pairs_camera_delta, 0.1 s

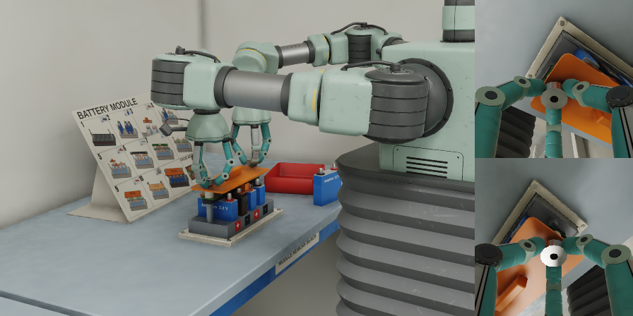R 36 4 1680, 3 97 23, 94 6 -34, 21, tips 0 -19 145, 16 9 145, -16 9 145. L -61 48 1514, 2 97 23, -54 -18 82, 21, tips 0 19 145, 16 -10 145, -15 -9 145. Base. Camera 1392, -2 -97 -23

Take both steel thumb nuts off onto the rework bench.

R: position x=+0 y=+0 z=+0 rotation rx=-0.8 ry=-32.1 rz=-7.7 grip=-15 thumb thumb_x=+0 thumb_y=+12 thumb_z=-6 index index_x=-16 index_y=-11 index_z=-10 middle middle_x=+17 middle_y=-6 middle_z=-9 | L: position x=-1 y=-2 z=+0 rotation rx=-0.8 ry=-32.6 rz=-7.8 grip=-15 thumb thumb_x=+0 thumb_y=-12 thumb_z=-6 index index_x=-16 index_y=+9 index_z=-8 middle middle_x=+15 middle_y=+11 middle_z=-9 | base forward=+0 left=+0 turn_left=+0.0
